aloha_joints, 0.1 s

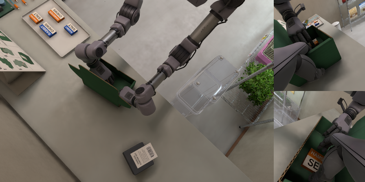R joints 39 -14 66 26 -101 -78, 574 -49 882, 0 0 -100, -4 100 0, 76, tips 14 1 124, 25 91 126, 5 92 125, -15 93 122, -37 92 108. L joints 39 -4 63 42 -102 -74, 565 108 867, -12 -11 -99, -3 99 -11, 3, tips 17 -39 123, 21 -58 125, 5 -57 124, -12 -56 121, -30 -57 109. Torso joints 477. Base. Camera 874 239 1961, -31 -9 -95, -62 77 13
[0.684, -0.068, 1.103, 0.726, -1.783, -1.298, 0.03, 0.017, -0.039, 0.123, 0.021, -0.058, 0.125, 0.005, -0.057, 0.124, -0.012, -0.056, 0.121, -0.030, -0.057, 0.109, 0.686, -0.241, 1.146, 0.461, -1.756, -1.358, 0.79, 0.014, 0.001, 0.124, 0.025, 0.091, 0.126, 0.005, 0.092, 0.125, -0.015, 0.093, 0.122, -0.037, 0.092, 0.108, 0.477, 0.000, 0.000, 0.000]

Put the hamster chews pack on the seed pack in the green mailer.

[0.673, -0.068, 1.104, 0.722, -1.776, -1.299, 0.00, 0.022, -0.063, 0.112, 0.020, -0.047, 0.122, 0.005, -0.048, 0.120, -0.011, -0.049, 0.118, -0.031, -0.057, 0.109, 0.707, -0.250, 1.265, 0.472, -1.874, -1.283, 0.79, 0.015, 0.001, 0.124, 0.025, 0.091, 0.126, 0.005, 0.092, 0.125, -0.015, 0.093, 0.122, -0.038, 0.092, 0.108, 0.477, 0.000, 0.000, 0.000]
